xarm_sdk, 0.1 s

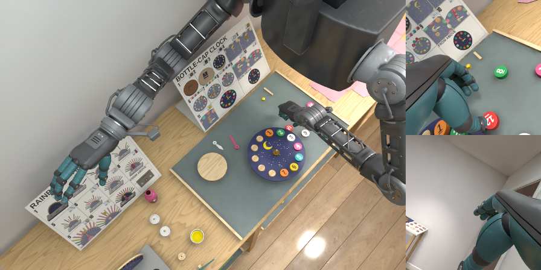R 747 -84 649, 72 16 -67, 67 6 74, 96, tips 15 -12 123, 21 106 124, 4 106 125, -13 107 122. L 27 8 78, 0 0 -100, 19 98 0, 46, tips 15 -16 124, 24 -77 125, 6 -77 125, -10 -40 66. Base. Camera 677 313 1439, -24 -34 -91, -71 70 -8
right.set_servo_cartesian([747.2, -83.5, 649.1, 132.5, -3.7, 99.2])
right.set_gripper_position(850)
right.move_thumb(15.0, -12.1, 123.0)
right.move_index(21.1, 105.7, 124.2)
right.move_middle(4.0, 106.4, 125.3)
right.move_ring(-12.5, 106.7, 121.6)
left.set_servo_cartesian([26.6, 7.9, 78.0, 179.9, 0.0, 168.8])
left.set_gripper_position(408)
left.move_thumb(15.1, -15.9, 124.1)
left.move_index(23.9, -76.8, 125.1)
left.move_middle(6.2, -77.2, 125.3)
left.move_ring(-10.1, -40.3, 65.6)
base.move(0.0, 0.0, 0.0)

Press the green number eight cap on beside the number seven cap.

right.set_servo_cartesian([747.0, -83.4, 648.9, 132.5, -3.7, 99.1])
right.move_thumb(14.9, -12.0, 123.1)
right.move_index(21.1, 105.6, 124.3)
right.move_ring(-12.6, 106.7, 121.6)
left.set_servo_cartesian([-18.6, -24.9, 72.1, 180.0, 0.2, 171.8])
left.set_gripper_position(411)
left.move_thumb(15.2, -15.5, 124.2)
left.move_index(23.9, -77.2, 125.2)
left.move_middle(5.5, -77.4, 125.3)
left.move_ring(-10.2, -41.0, 64.9)
